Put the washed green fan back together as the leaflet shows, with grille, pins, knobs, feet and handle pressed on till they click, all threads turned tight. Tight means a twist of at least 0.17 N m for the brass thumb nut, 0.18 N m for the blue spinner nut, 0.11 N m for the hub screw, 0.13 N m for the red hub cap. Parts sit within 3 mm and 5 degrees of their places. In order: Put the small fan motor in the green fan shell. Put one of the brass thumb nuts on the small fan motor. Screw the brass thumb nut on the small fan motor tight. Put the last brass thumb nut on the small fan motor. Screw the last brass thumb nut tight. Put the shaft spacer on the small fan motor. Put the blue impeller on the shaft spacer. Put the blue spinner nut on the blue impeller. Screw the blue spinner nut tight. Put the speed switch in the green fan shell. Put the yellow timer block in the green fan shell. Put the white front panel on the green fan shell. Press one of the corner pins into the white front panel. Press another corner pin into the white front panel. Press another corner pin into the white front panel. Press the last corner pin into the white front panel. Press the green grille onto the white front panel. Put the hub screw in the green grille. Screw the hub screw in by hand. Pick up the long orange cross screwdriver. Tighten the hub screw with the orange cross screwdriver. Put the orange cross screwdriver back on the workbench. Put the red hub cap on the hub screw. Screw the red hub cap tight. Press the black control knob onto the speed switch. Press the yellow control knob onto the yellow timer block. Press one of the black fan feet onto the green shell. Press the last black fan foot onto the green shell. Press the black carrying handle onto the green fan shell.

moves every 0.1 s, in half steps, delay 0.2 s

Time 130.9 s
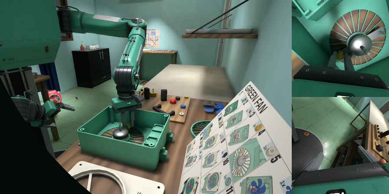C522 R403591415526557578577439518110e298578388 L479592396500600500404500471023e486495479

L499498502500604500500
L499498502501604498500
L499498502501602498500e500494494
L499498502500602500500
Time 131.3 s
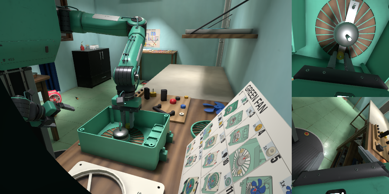C522 R403591415526557578577439518110e298578388 L479592396500600500411500545023e486494478

L499498502498604499500e501490498
L499498502498604499500
L499498502501602498500
L499498502501604498500e500494494
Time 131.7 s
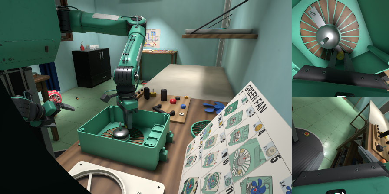C522 R403591415526557578577439518110e298578388 L479592396499600500467500594023e486492478

L500498500499604498500
L500498500499602498500e500496494
L500498500500604500500
L500498500500604500500e500494494
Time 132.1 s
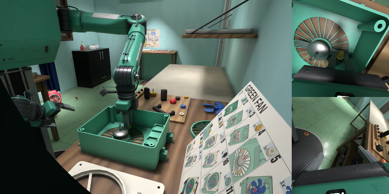C522 R403591415526557578577439518110e298578388 L479592397500600500541500591023e486491477

L500498500498604499500
L500498500498582499500
L500498500500540500500
hold
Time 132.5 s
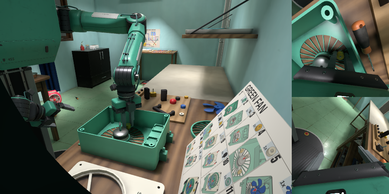C522 R403591415526557578577439518110e298578388 L479593397500600500592500538023e486491477

hold
L498498499498498499510
hold
hold
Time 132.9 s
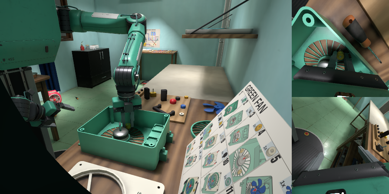C522 R403591415526557578577439518110e298578388 L479593397500600500596500529023e486491477

hold
L498498501500494500500
L498498501500458500500e500496494
L500498500500418500500
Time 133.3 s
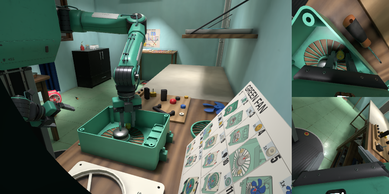C522 R403591415526557578577439518110e298578388 L479592397500600500595500530033e486491477

L498498499500400500500
L499498502500398500500e499510502
L498498501500398500500
L498498499500396500500e499506496
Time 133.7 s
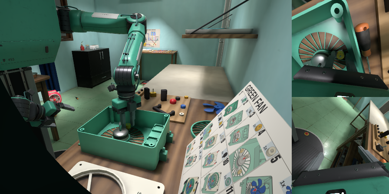C522 R403591415526557578577439518110e298578388 L479592397500600500563500577033e486491477

L498500499500396500500
L500498500500396500500e499506502
L499498502500396500500
L498498501500398500500e499506502
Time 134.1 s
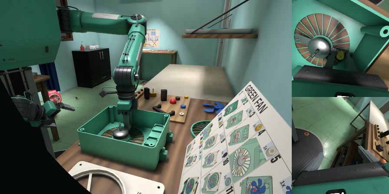C522 R403591415526557578577439518110e298578388 L479593396500600500482500598033e486492478

L498498501500398500500
L498498499500396500500e500502500
L499498502500396500500
L498498501500396500500
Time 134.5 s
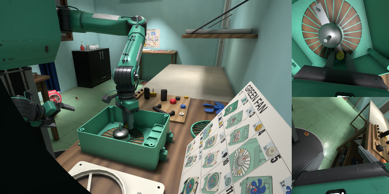C522 R403591415526557578577439518110e298578388 L479592397500600500426500567033e486493478

L498498501499396502500e499506502
L498500499499396502500
L500498500500398500500
L498498501500398500500
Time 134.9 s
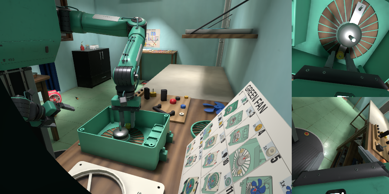C522 R403591415526557578577439518110e298578388 L479592397500600500400500496033e486495479

L498498501500396500500e499508502
L498498499500396500500
L500498500500396500500e499508504
L499498502500398500500
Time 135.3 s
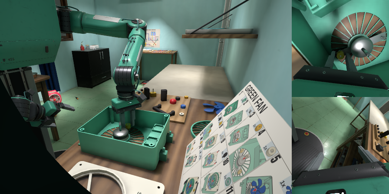C522 R403591415526557578577439518110e298578388 L479593397500600500431500428033e486497480

L498498501500398500500e499508504
L498498499500396500500
L498498499500396500500e499510504
L498500499500396500500
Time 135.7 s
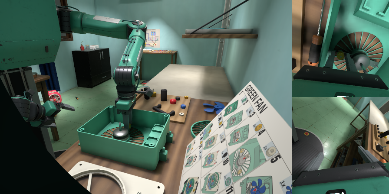C522 R403591415526557578577439518110e298578388 L479592397500600500499500400033e486499481

L498498499498398499500e498512506
L498498501498404499500
L498498501500438500500
hold
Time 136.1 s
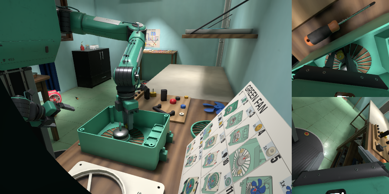C522 R403591415526557578577439518110e298578388 L480592396500600500568500427033e486501482

hold
L500498500500500500467
hold
hold
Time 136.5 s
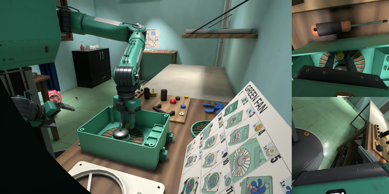C522 R403591415526557578577439518110e298578388 L479593397500600500581500441031e485502482

hold
L498498501500508500500
L498498501500544500500e502490494
L498498501500580500500
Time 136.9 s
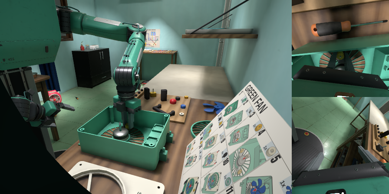C522 R403591415526557578577439518110e298578388 L479593397500600500580500439023e485502482

L498498501500600500500
L498498501500604500500e501488496
L498498501500604500500
L498498501500602500500e501488490
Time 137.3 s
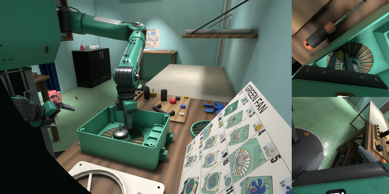C522 R403591415526557578577439518110e298578388 L479593397500600500525501403023e486500481

L498498501498602499500
L498498501498602499500
L498498501500604500500e501490496
L498498501500604500500
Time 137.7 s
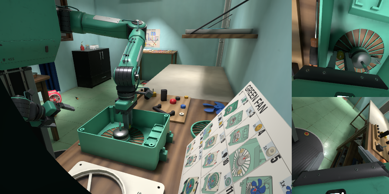C522 R403591415526557578577439518110e298578388 L479593396500600500452500412023e486498480

L498498501500604500500e500492492
L498498501501604498500
L498498501501604498500e500490492
L499498502500604500500
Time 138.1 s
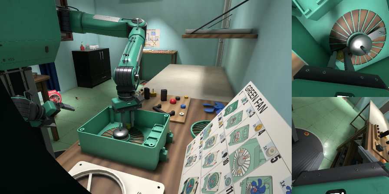C522 R403591415526557578577439518110e298578388 L479593396500600500404500471023e486496479

L499498502500604500500e500492492
L499498502500602500500
L499498502501602498500
L499498502501604498500e500494494
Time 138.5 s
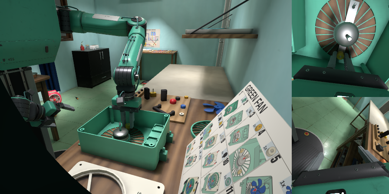C522 R403591415526557578577439518110e298578388 L479593396500600500411500545023e486494478

L499498502500604500500
L499498502500602500500e500494494
L499498502498604499500
L499498502499604498500e501492498
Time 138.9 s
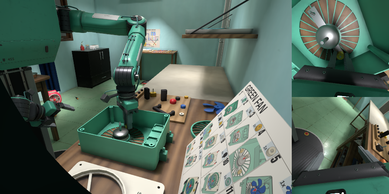C522 R403591415526557578577439518110e298578388 L479593397500600500467500594023e486493478

L499498502499604498500
L498498499500604500500e500494494
L498498499500604500500
L498498499500604500500e500492494
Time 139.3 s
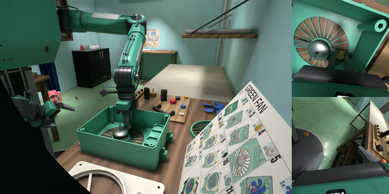C522 R403591415526557578577439518110e298578388 L479593397500600500541500591023e486491477

L499498502500602500500
L499498502498596499500
L498498501498562499500
hold
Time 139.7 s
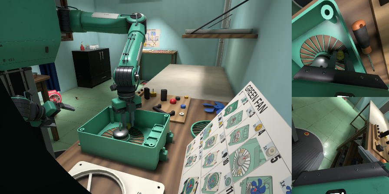C522 R403591415526557578577439518110e298578388 L479593397500600500594500533023e486491477

hold
L498498499500500500500
hold
L498498499500500500510
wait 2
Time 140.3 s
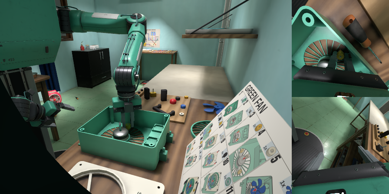C522 R403591415526557578577439518110e298578388 L479593397500600500596500529023e486491477

hold
L499498502500492500500
L499498502500458500500e500498500
L498498501500420500500
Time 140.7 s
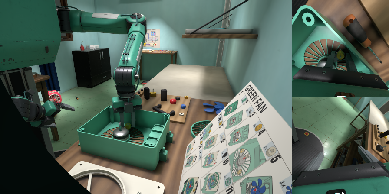C522 R403591415526557578577439518110e298578388 L479593396500600500595501530033e486491477

L498498499500400500500e499502496
L498498501500396500500
L498498499500396500500
L498500501500398500500e499510502
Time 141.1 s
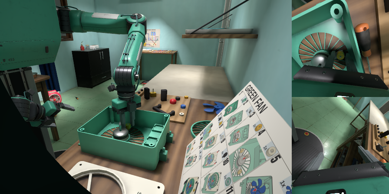C522 R403591415526557578577439518110e298578388 L479592396500600500555501583033e486491477

L500498500500398500500
L500498500500396500500e500500500
L499498502500396500500
L498498501500396500500
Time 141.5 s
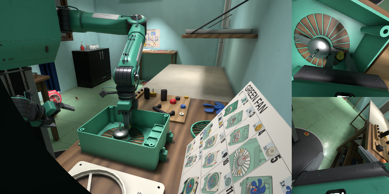C522 R403591415526557578577439518110e298578388 L479593396500600500492500600033e486492478

L498498501500396500500e499506502
L498498499500398500500
L498498499500398500500
L499498502500396500500e499510502
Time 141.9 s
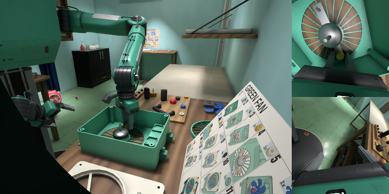C522 R403591415526557578577439518110e298578388 L479593397500600500425501566033e486493478

L499498502499396502500
L498498499499396502500e499504502
L498500501500396500500
L498498499500398500500
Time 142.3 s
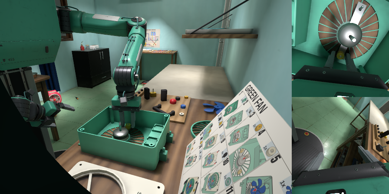C522 R403591415526557578577439518110e298578388 L479593397500600500400500496033e486495479

L498498501500396500500e499508502
L499498502500396500500
L498498499500398500500
L498498499499398502500e499512504
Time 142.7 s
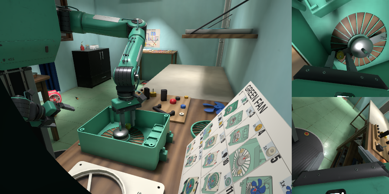C522 R403591415526557578577439518110e298578388 L479593397500600500431500428033e486497480

L498498499500396500500
L499498502500396500500
L498498501500396500500e499508504
L498498501500398500500
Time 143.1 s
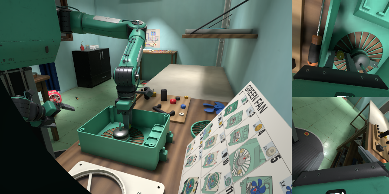C522 R403591415526557578577439518110e298578388 L480593397500600500509500400033e486499481

L498498499500398500500
L498500499500404500500e498510506
L500498500500438500500
hold
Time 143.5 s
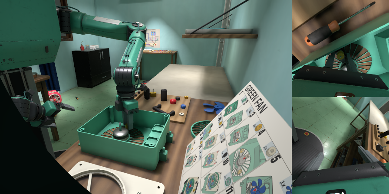C522 R403591415526557578577439518110e298578388 L479593397500600500568501427033e486501482

L498498501500496500500
L498498501498500499467
hold
hold
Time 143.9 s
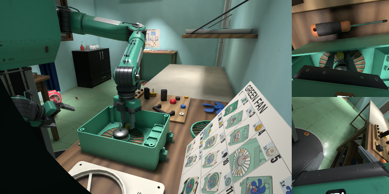C522 R403591415526557578577439518110e298578388 L479593397499600500581501441033e486501482

hold
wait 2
L498498499501544498500
L498498499501586498500
L498498501500604500500e501488488
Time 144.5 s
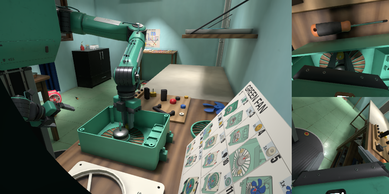C522 R403591415526557578577439518110e298578388 L479593397500600500579500438023e486501482

L498498501500606500500
L498500501500606500500
L498500501500606500500e501488490
L498500501501606498500
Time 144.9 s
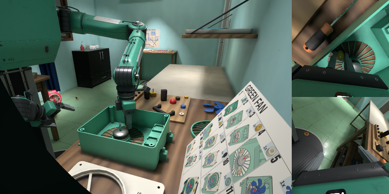C522 R403591415526557578577439518110e298578388 L479593397500600500514500401023e486499481

L498500501501606498500
L498500501500606500500e500494492
L498500501500602500500
L498500501500576500500
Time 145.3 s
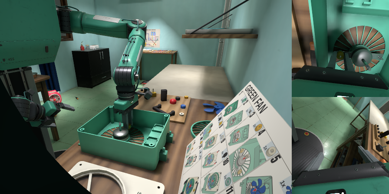C522 R403591415526557578577439518110e298578388 L479593396500600500440500420023e486497480

L498500501500548500500
L498498501500536500500
L498498501500534500500e500492492
L498498501500534500500
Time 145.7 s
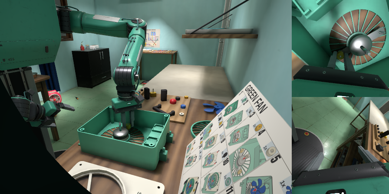C522 R403591415526557578577439518110e298578388 L479593396500600500409500459023e486496479

L498498501500534500500
L499498502500532500500
L499498502500532500500
L499498502501534498500
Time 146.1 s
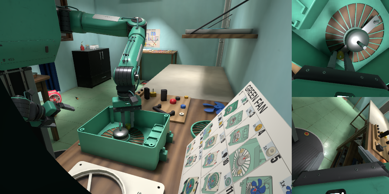C522 R403591415526557578577439518110e298578388 L479593396500600500401500486023e486495479

L499498502501534498500
L499498502500532500500
L499498502500532500500
L499498502500534500500e500496494
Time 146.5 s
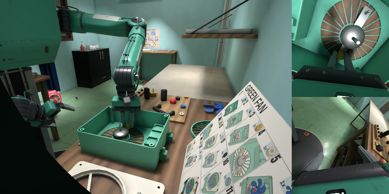C522 R403591415526557578577439518110e298578388 L479593396500600500401500511023e486495479

L499498502500534500500
L499498502500534500500
L499498502500532500500
L499498502501532498500
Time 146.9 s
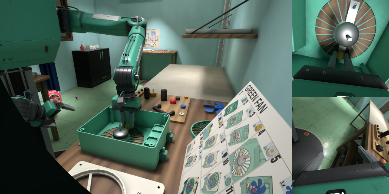C522 R403591415526557578577439518110e298578388 L479593396500600500405500533023e486494478

L499498502501532498500
L499498502500526500500
L499498502500516500500e500496494
L498498501500498500500
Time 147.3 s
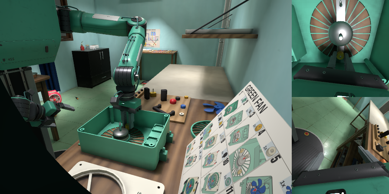C522 R403591415526557578577439518110e298578388 L479593396500600500416500554023e486494478

L498498501500492500500
hold
hold
hold
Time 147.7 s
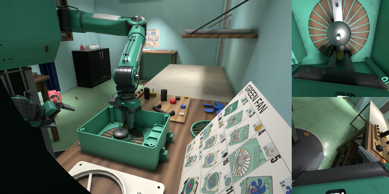C522 R403591415526557578577439518110e298578388 L479593396500600500416500554023e486493478

L498498501500506500500
L498498501500512500500
L498498501500516500500
L498498501500516500500
L498498501500512500500
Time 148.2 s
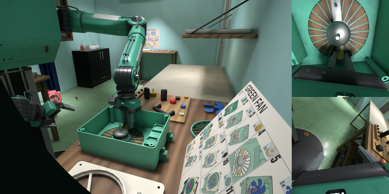C522 R403591415526557578577439518110e298578388 L479593396500600500419500559023e486494478

hold
hold
L498498501500506500500
L498498501500510500500
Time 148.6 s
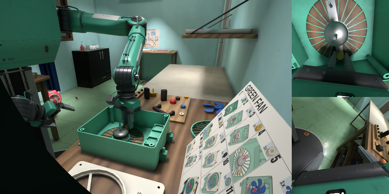C522 R403591415526557578577439518110e298578388 L479593396500600500423500564023e486494478

L498498501500512500500
L498498501500512500500
hold
L498498501500504500500
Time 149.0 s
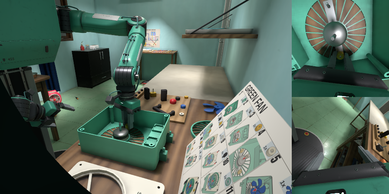C522 R403591415526557578577439518110e298578388 L479593396500600500427500569023e486494478

hold
hold
L498498501500502500510
hold
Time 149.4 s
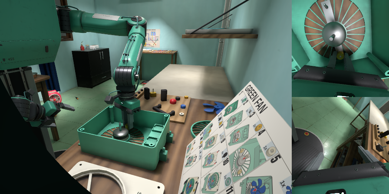C522 R403591415526557578577439518110e298578388 L479593396500600500428500570023e486494478

L500498500
hold
L498488499
L498470501
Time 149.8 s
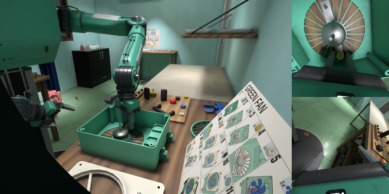C522 R403591415526557578577439518110e298578388 L479593397500600500429500570033e486494478

L498442501
L500416500
Re502502499 L498408499e503448511
L498422501
